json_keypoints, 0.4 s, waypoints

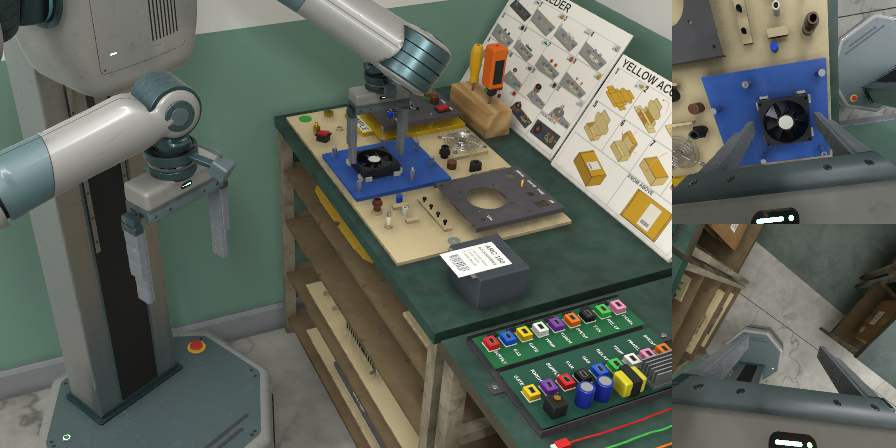R 467 -232 300, 0 0 -100, 0 -100 0, 128. L 222 545 64, 0 0 -100, -47 -88 0, 109. Base. Camera 1230 -819 1027, -52 64 -57, 77 64 1
{"right": {"points": [467.5, -232.0, 419.7, 467.3, -157.9, 299.8, 467.3, -305.9, 299.6]}, "left": {"points": [221.7, 545.1, 184.0, 191.2, 488.3, 63.9, 252.1, 602.5, 64.1]}, "base": [0.0, 0.0, 0.000]}

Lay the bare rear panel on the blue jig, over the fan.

{"right": {"points": [467.6, -232.1, 419.6, 467.5, -158.0, 299.7, 467.4, -306.0, 299.5]}, "left": {"points": [358.2, 596.1, 197.1, 327.7, 538.8, 77.0, 388.8, 653.6, 77.2]}}
